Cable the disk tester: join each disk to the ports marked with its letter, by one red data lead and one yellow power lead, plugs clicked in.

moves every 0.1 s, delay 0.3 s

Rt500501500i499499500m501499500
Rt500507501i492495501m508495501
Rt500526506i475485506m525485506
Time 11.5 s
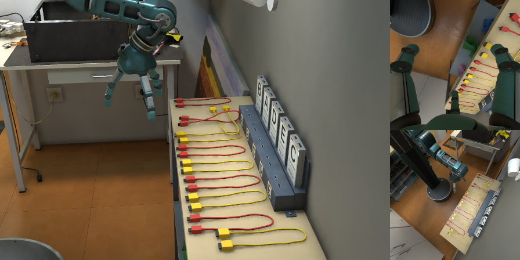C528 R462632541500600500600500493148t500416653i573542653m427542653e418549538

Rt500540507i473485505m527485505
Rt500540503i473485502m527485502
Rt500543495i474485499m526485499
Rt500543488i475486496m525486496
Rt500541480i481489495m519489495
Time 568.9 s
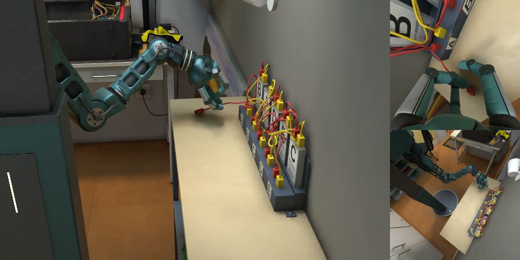C528 R518650580550587501413550502021t500516618i515509652m481511652e427639541

R483501509499502518500
R486501512499502518500
R489501515499502518500
R495503517499502519500
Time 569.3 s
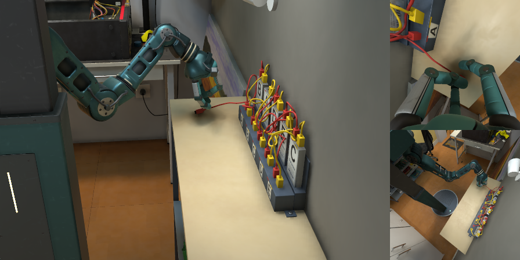C528 R509651583525597499403525505021t500517618i515509652m481511652e433634547

R503507516499502518500
R507510512499502518500
R507512506500502518500
R504510502500502514500
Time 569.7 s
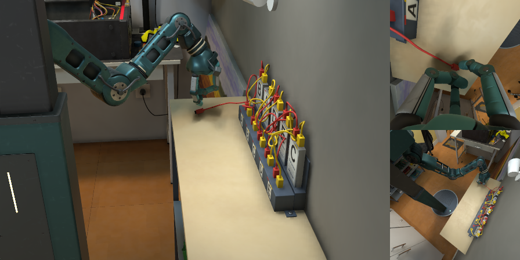C528 R505652589499600497400499508021t500516618i515509652m481511652e441626554

R502506500500502509500
R500503500500501504500
hold
hold
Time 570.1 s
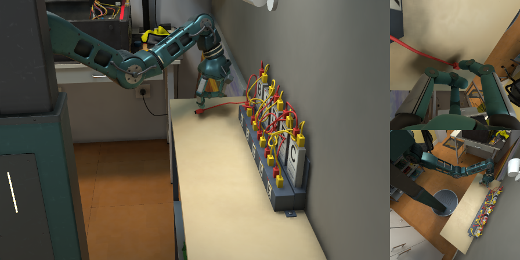C528 R507657591476597497403476511021t500517618i515509652m481511652e452615558

hold
Ri503502500
hold
hold
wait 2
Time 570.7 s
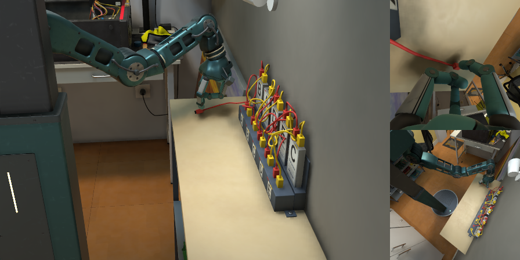C528 R507657591474597497404474511021t500517618i516509652m481511652e453613558

hold
hold
hold
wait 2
R500494500498503501500
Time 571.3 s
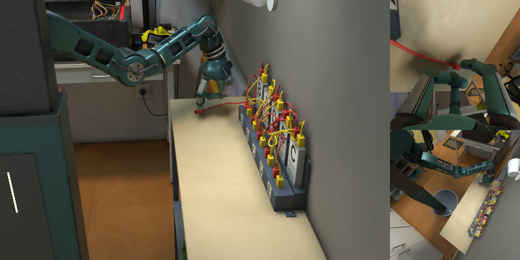C528 R507657591474597497404475511023t500517618i518511652m481511652e453614558

R500488500496507501500
R497481503494511501500
R494482506492513501500
R495497506492514501500
R497515502492514502500
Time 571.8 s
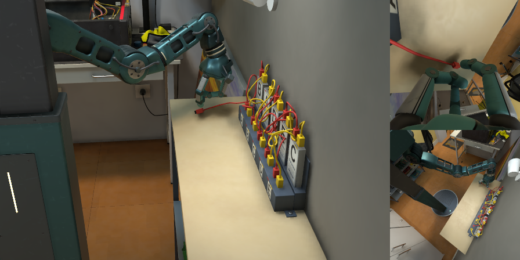C528 R507655591473596496405474516023t500516618i518511652m481511652e454611559

R498519500494510501500
R500512500496506500500
R500505500
R500501500
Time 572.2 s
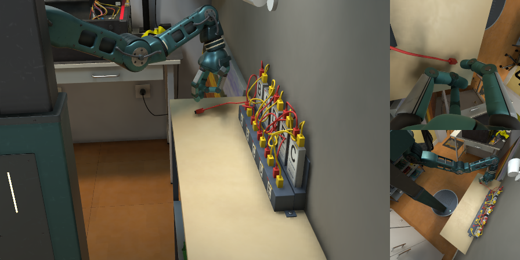C528 R505654593470595491411475538023t500517618i518511652m481511652e456605564

hold
hold
R500506501500498500500
R500512501500497501500
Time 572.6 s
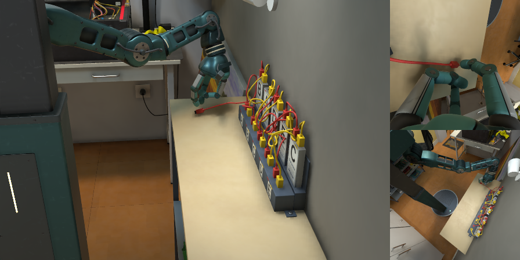C528 R505657593469594489413476543023t500516618i518511652m481511652e456603565

R499513501
R500510500
R500507500
R500504500
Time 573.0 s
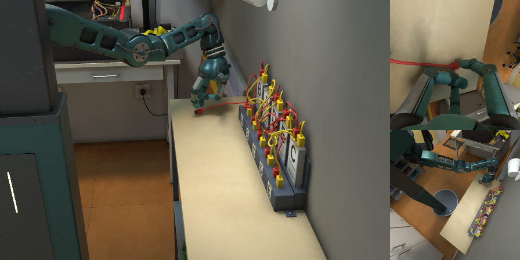C528 R505659593469594488412476541023t500516618i518511652m481511652e456603566

R500502500
hold
hold
hold
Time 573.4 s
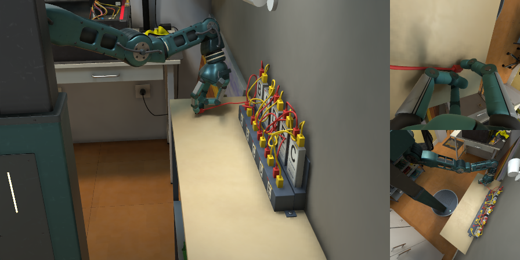C528 R505663593468594488412476541023t500516618i518511652m481511652e456602566

Ri491495500m509495500
Ri478488487m521488488
Ri478487486m522487486
Ri479488485m521488485
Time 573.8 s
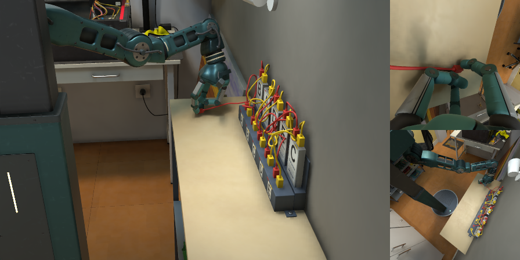C528 R505663593468594488412476541023t500516618i518511652m481511652e456602566

Ri479488484m521488484
hold
hold
hold
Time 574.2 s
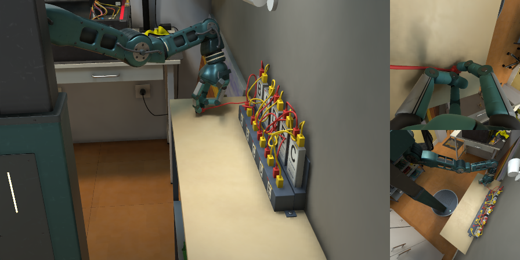C528 R505663593468594488412476541012t500516618i511506650m488507650e456603566

hold
R500494500500499498500
R500487500500499496500
R498475501499499492500
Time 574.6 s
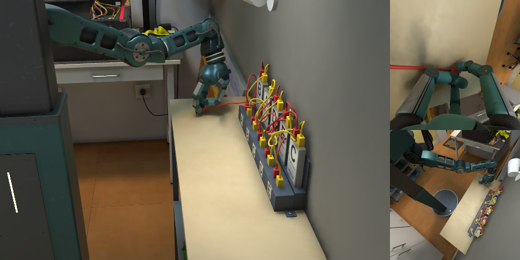C528 R505663593468594488412476541011t500516618i511506650m489507649e456603566

R497465500497498487500
R496456500497498483500
R496453499497498482500
R497452499496498482500
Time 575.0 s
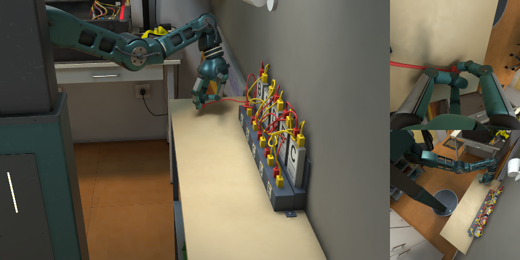C528 R505659593472595488411479540012t500517618i511506650m489507649e453606565

R497452499496498483500
R497452499496498483500
R497452499496497483500
R497453498496497482500
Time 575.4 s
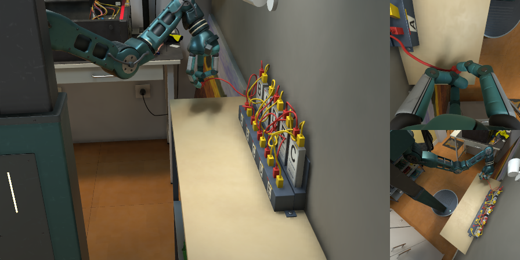C528 R504638593500599483408507538011t500516618i511506650m489507649e446612567

R497453498497498482500
R497453498497498482500
R498453499496498482500
R497457499496498482500
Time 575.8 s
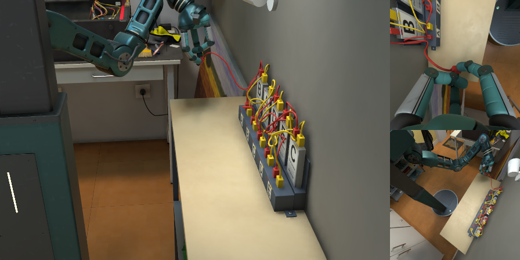C528 R504618592526594478411532533011t500517618i511506650m489507649e441612572

R497460498496498482500
R497467498497498482500
R498475499497498483500
R498489499497498485500
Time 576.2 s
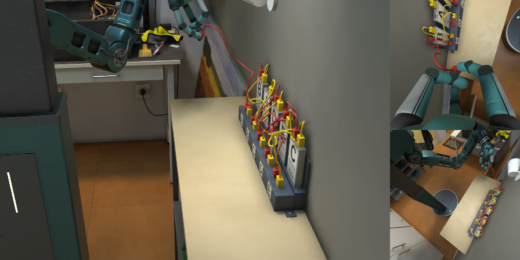C528 R503600591547585476420553529011t500516618i511506650m489507649e437611576

R498499499497498488500
R499503500499499493500
hold
hold
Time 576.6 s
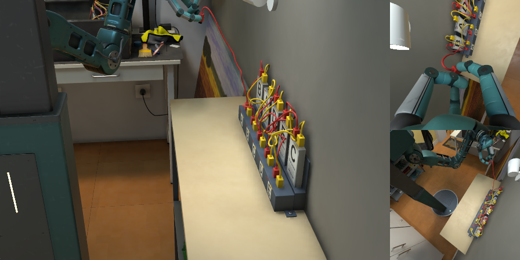C528 R503587591569567474437574523011t500517618i511506650m489507649e432614576

hold
hold
R499500501503500501500
R498503502506500503500
R497517503510500504500
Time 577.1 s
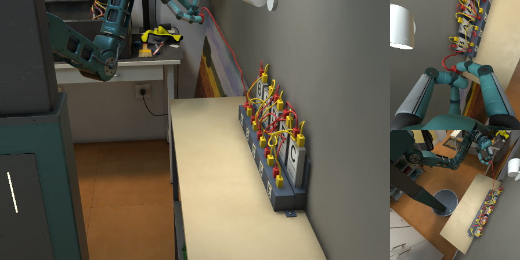C528 R503588591573563474441578522011t500516618i511506650m489507649e430617575

R497534504513500505500
R496546505513500505500
R496550506513499505500
R496552506513499505500
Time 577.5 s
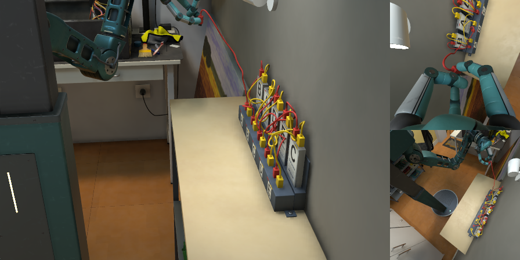C528 R502591592571567479439574528011t500516618i511506650m489507649e430617574

R496552505514500505500
R496553505514500505500
R497553505514500505500
R497553505513499505500
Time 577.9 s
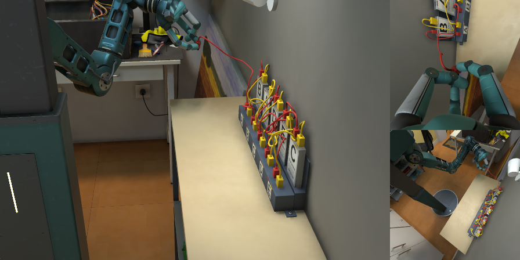C528 R501612594566575494434562541011t500516618i511506650m489507649e426626566

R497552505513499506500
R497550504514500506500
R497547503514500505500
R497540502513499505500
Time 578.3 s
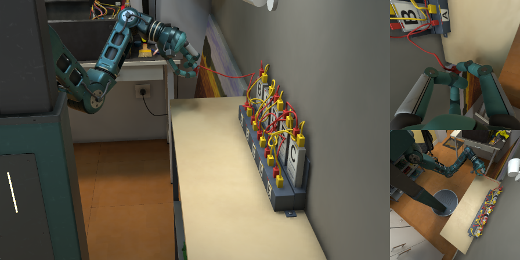C528 R499634597561579509430548552011t500516618i511506650m489507649e422635555

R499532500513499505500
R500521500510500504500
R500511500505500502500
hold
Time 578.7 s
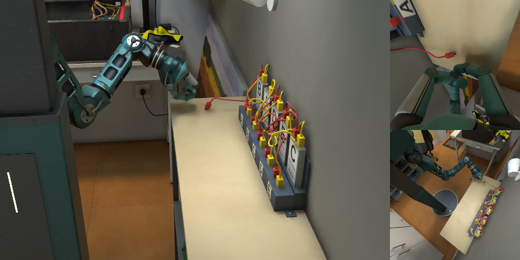C528 R498654599555580525426532560003t500516618i505503646m494503646e418640546

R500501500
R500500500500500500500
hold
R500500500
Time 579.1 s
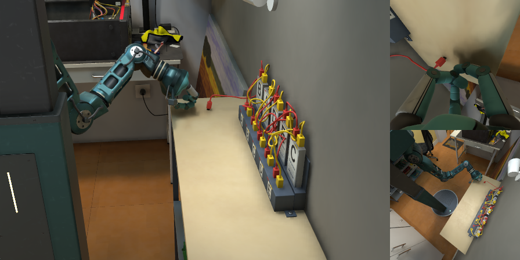C528 R498660599552579533425523562003t500516618i505503646m494503646e416641542

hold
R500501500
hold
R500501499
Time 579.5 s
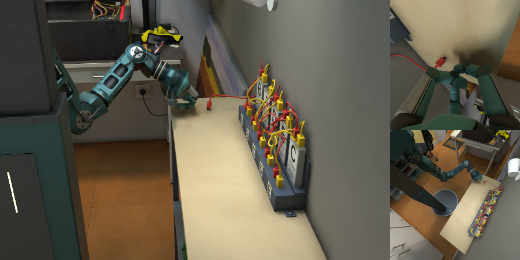C528 R498660599552579533425523562003t500516618i505503646m494503646e416641542

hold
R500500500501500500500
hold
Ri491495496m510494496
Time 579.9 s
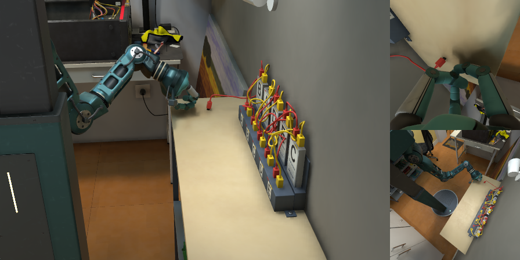C528 R498661599552579533425523562003t500516618i505503646m494503646e416641542

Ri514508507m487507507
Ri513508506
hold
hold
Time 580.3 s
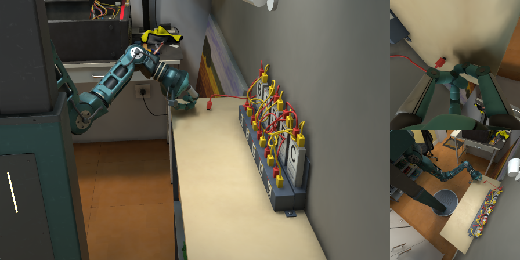C528 R498661599552578534425523562004t500516618i506503647m494504647e416642542

Rm498501500
hold
hold
hold
hold
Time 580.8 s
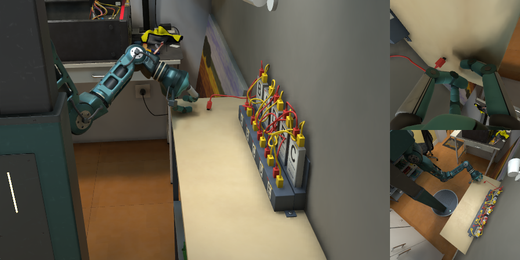C528 R498661599552579534425523562023t500517618i518511652m482511652e416642542

R498496499
R497492498499500501500
R497488498495500506500
R498485499492500512500
R499483499490500515500
R499484499490500516500
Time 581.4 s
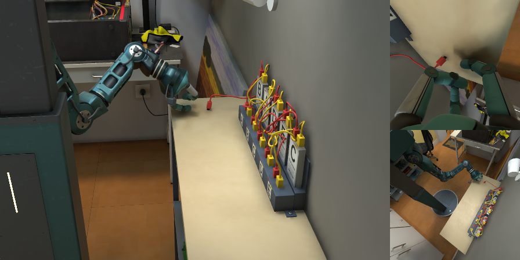C528 R497659599551580533425522562023t500517618i518511652m482511652e416642542

R499484500490500516500
R499485500490500514500
R499490499493500509500
hold
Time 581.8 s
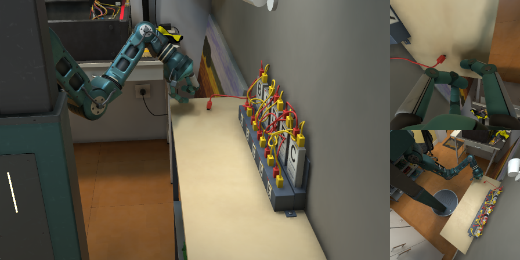C528 R496652598532592521421514560023t500516618i518511652m482511652e425636551

hold
hold
R500500500505502500500
R500499499509505500500
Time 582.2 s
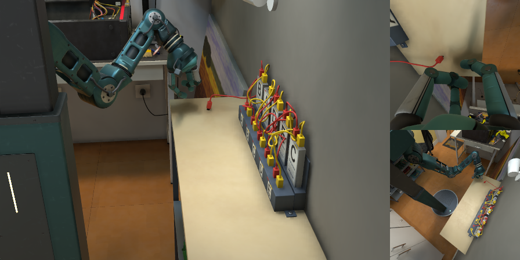C528 R495649597522597513419510559023t500516618i518511652m482511652e432630558

R500499497513507501500
R500498497516508501500
R500498497517509501500
R499498497517510501500
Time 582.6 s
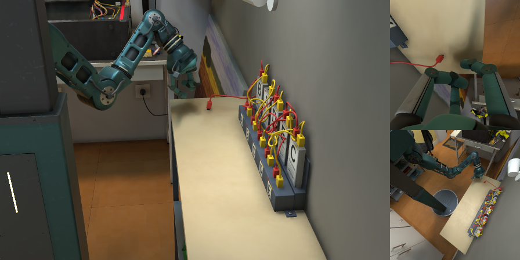C528 R495649597522595521422505563023t500517618i518511652m482511652e431630556

R500498496517510502500
R500498496517510503500
R501498497517510503500
R501499497516510503500
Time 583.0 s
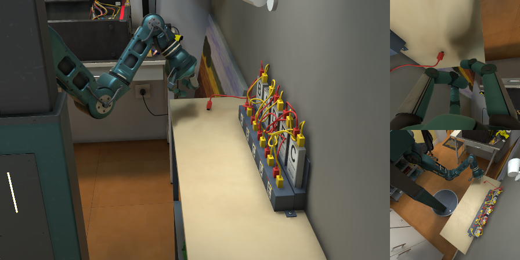C528 R495648597525588540432487572023t500516618i518511652m482511652e430634550

R501499497516510504500
R502500496515511505500
R502501496515511506500
R502501496515511506500
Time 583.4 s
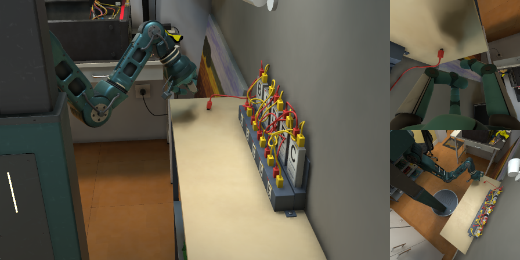C528 R495647596529577557444466575023t500517618i518511652m482511652e429637544

R502502496515511507500
R502503497514511508500
R502503497513511508500
R502503497513511508500
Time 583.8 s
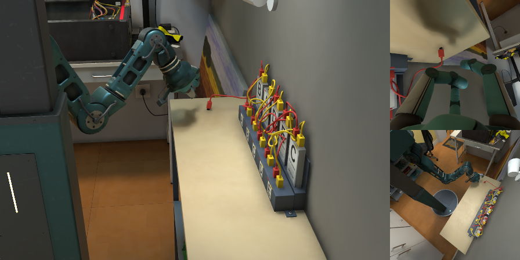C528 R496647594534566568460445573023t500516618i518511652m482511652e427639539

R502502497513511509500
R502503497513511510500
R502504498513511510500
R502503498512511510500
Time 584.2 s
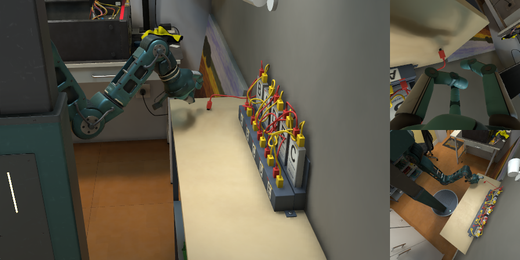C528 R497648593538555574478428565023t500517618i518511652m482511652e425641535

R501502498512511511500
R501503498512511511500
R501503498511511511500
R501503498510511512500
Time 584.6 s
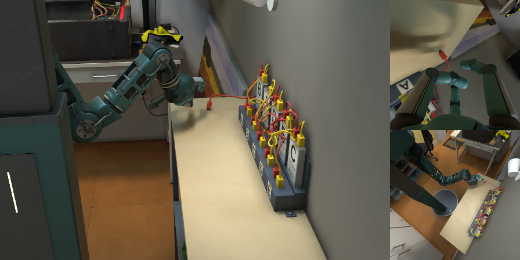C528 R498649593543547577500415553023t500516618i518511652m482511652e424642532

R502503498510511513500
R502502499511511513500
R501502499510510513500
R501502499510510513500
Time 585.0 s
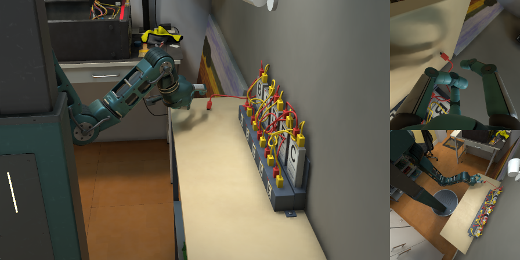C528 R499650592548543576523409536023t500516618i518511652m482511652e423642530

R502502499509510513500
R502502499509510514500
R502501499509510514500
R502501499509510514500
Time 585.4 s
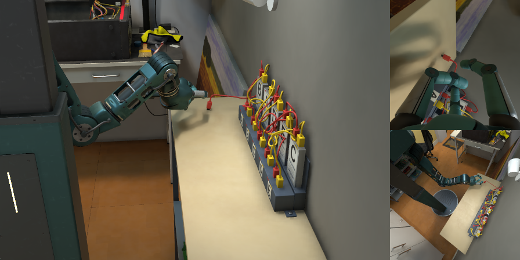C528 R500651591552540575544412517023t500517618i518511652m482511652e423642529

R502501499508510515500
R502501499507509516500
R502501499507508516500
R503501499508508516500
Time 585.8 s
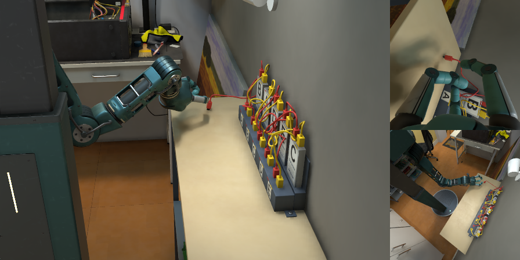C528 R501651591555542572562422498023t500516618i518511652m482511652e424642528

R503501499507509516500
R503500499506508516500
R503500499505507517500
R503501499505507517500
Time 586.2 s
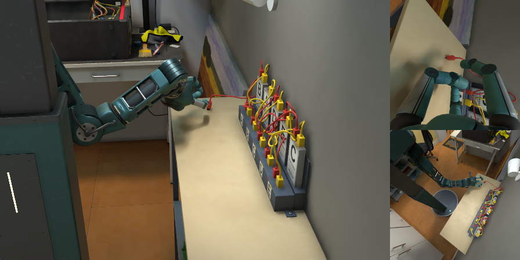C528 R502652590553547570578440481023t500517618i518511652m482511652e427641528

R503501500506507517500
R504501500506507518500
R504500499504507518500
R504500499504506518500
